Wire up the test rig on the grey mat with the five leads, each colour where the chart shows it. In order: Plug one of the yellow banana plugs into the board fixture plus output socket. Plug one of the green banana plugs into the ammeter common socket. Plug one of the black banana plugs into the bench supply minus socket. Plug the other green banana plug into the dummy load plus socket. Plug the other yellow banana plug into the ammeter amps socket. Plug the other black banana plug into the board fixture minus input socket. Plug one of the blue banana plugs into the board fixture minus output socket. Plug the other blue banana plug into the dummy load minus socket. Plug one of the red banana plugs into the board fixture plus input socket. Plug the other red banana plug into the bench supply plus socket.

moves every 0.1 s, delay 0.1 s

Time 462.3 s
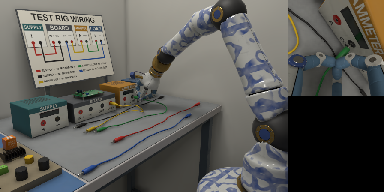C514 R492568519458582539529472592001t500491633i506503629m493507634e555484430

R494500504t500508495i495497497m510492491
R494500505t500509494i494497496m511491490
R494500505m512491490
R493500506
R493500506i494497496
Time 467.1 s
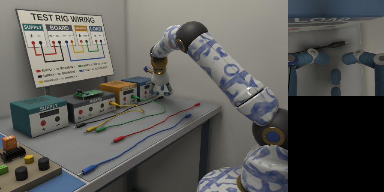C514 R519567546512583555593472522026t500479633i518510633m482510632e531500435

R495511509
R495513512
R497514511
R499512509
R500508505
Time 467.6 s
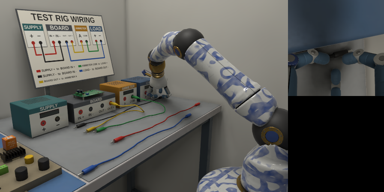C514 R517573551512583555593472522026t500479633i518510633m482510632e529505440

R500505503
R500503501
hold
hold
R500499501
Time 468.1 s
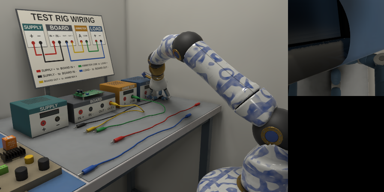C514 R517575552512583555593472522025t500479632i518510633m482510632e529507441

R500497501
hold
R500498499
R500497499
R500495498
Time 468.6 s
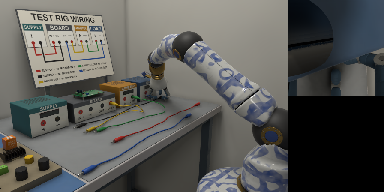C514 R517574552512583555593472522026t500479633i518510633m482510632e529507441

R499490495
R498487493
R498486491
R499489491
R499492493
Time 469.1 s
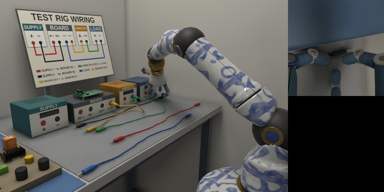C514 R517569549512583555593472522026t500479633i518510633m482510632e530504438

R499495496
R500498498
R500499499
hold
hold
R500503502500499500500
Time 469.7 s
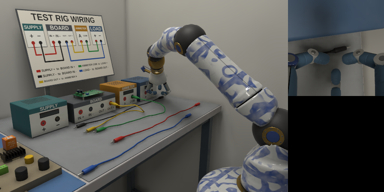C514 R516567548512583555593472522026t500479633i518510633m482510632e530502436

R501507504
R502512508500498500500
R503515510500498500500
R502515509500497501500
R501512507
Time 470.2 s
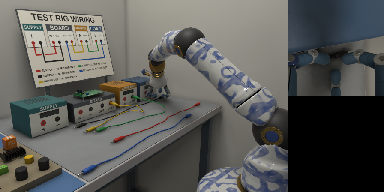C514 R517573551510583555593472525026t500479633i518510633m482510632e530504439

R501508504500498500500
R500505503
R501502501500499500500
hold
hold
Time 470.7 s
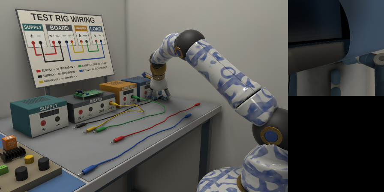C514 R517575553508583555592472527025t500479632i518510633m482510632e531505441

R500499501
R500497501
hold
R500497500
R500497499
R500494498
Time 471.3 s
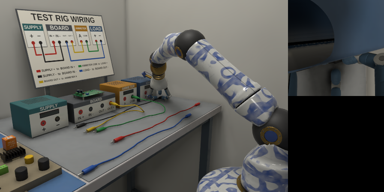C514 R517574553509583555592472527026t500479633i518510633m482510632e531505441

R499490495
R499487493
R499487491
R499489491
R499492493
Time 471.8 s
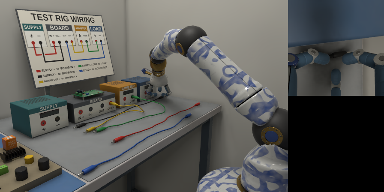C514 R517569550508583555592472527026t500479633i518510633m482510632e532502438

R499494496
hold
hold
R500500499
hold
R500500500
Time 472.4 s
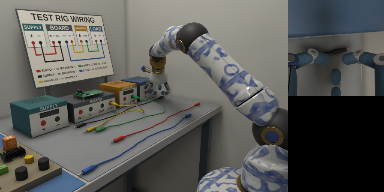C514 R516567548509583555592472527026t500479633i518510633m482510632e532500436

R501504502
R501507504
R502512506
R502515508
R502515508
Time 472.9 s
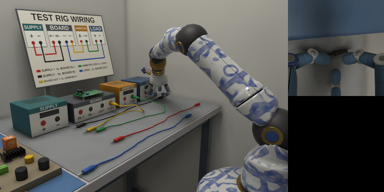C514 R517570549509583555592472527026t500479633i518510633m482510632e531502438

R501512507500501500500
R501507505
R501505503
hold
hold
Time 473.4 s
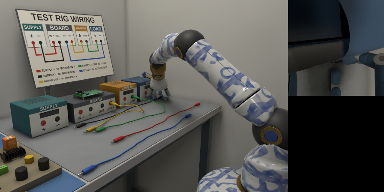C514 R517575552509583555592472526026t500479632i518510633m482510632e531505441

R500499500
R500498500
hold
R500498500
R500497499
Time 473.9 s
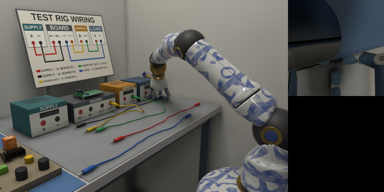C514 R517575552509583555592472526026t500479633i518510633m482510632e531505441

R500494498
R499490496
R499487493
R499487491
R499488491
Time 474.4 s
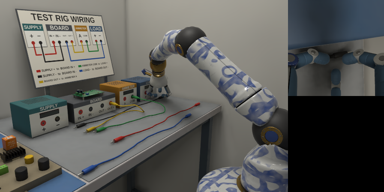C514 R517570550509583555592472526026t500479633i518510633m482510632e531503439

R499492493
R499495495
hold
hold
hold
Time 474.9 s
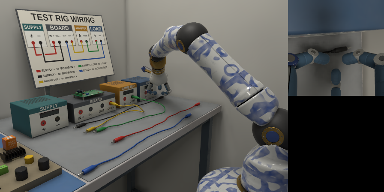C514 R517567547509583555592472526026t500479633i518510633m482510632e531500436

R500503502
R501507505
R502512508
R502514510
R502514509
R501511507
